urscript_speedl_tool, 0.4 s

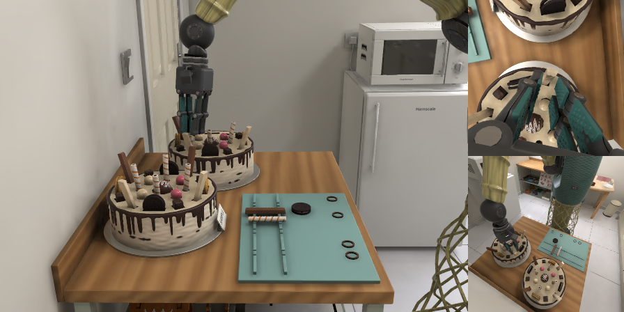R -113 355 1159, -9 98 -17, -87 1 49, 21. Base. Camera 512, -1 35 94, 100 2 0

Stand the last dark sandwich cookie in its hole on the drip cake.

speedl(in_tool([0.035, -0.064, -0.041, -0.26, 0.09, 0.34]), a=5)
rq_move(207)
set_base([0.000, 0.000, 0.000])
